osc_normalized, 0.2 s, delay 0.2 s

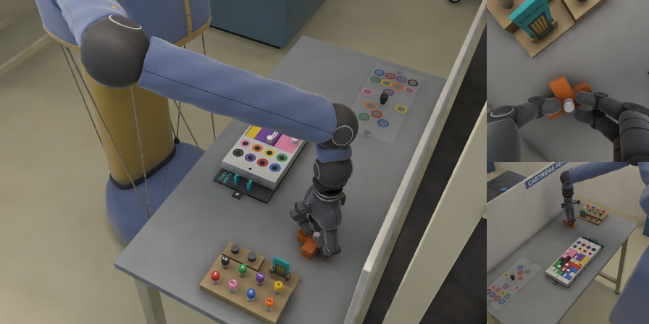R 888 -251 883, -3 2 -100, -88 46 3, 21, tips 0 -23 158, 15 21 160, -15 21 160. Base. Camera 1201 -902 1916, -43 52 -74, 76 65 1

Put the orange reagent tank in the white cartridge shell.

[0.000, 0.000, 0.000, 0.000, 0.000, 0.000, 0.86, 0.000, 0.007, 0.000, 0.000, -0.011, 0.000, 0.000, -0.011, 0.000, 0.000, 0.000, 0.000]
